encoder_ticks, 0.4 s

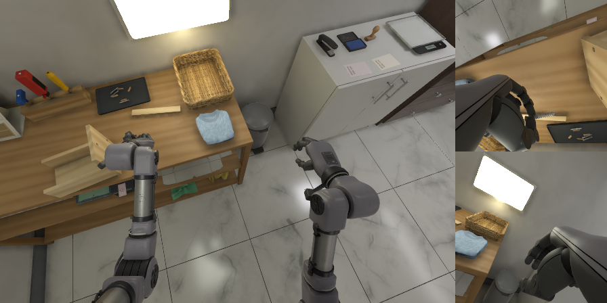R joints -6 0 135 12 -69 0, 470 -227 1023, 38 19 -90, 91 6 40, 23, tips 15 28 124, 22 66 125, 5 66 125, -11 40 66, -27 38 60. L joints 11 2 99 -6 -70 -137, 584 356 945, 84 48 -26, 3 43 90, 0, tips 16 -39 108, 21 -53 110, 5 -45 65, -12 -42 57, -28 -39 52. Torso joints 518. Base. Head 0 66. Camera 220 0 1608, 41 0 -91, 0 -100 0
1980,2051,3582,2181,1268,2047,23,15,28,124,22,66,125,5,66,125,-11,40,66,-27,38,60,2172,2071,3179,1982,1257,484,0,16,-39,108,21,-53,110,5,-45,65,-12,-42,57,-28,-39,52,518,0,0,2048,2048,2798

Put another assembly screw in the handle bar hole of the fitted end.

1981,2047,3581,2179,1267,2045,24,15,27,124,22,66,125,5,66,125,-11,40,67,-27,38,59,2170,2109,3174,2018,1263,488,0,16,-42,106,21,-49,107,5,-44,65,-11,-41,58,-27,-39,52,518,0,0,2048,2047,2798
